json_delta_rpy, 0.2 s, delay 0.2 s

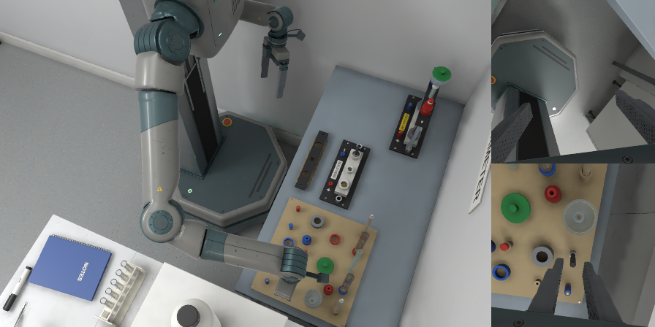R 544 -546 858, 0 0 -100, 0 -100 0, 30. L 200 116 837, 3 -39 -92, 71 -64 29, 128. Base. Camera 635 -850 2309, -24 38 -89, 91 41 -6

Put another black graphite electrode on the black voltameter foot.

{"right": {"position": {"x": 0.1, "y": -0.1, "z": -10.7}}}
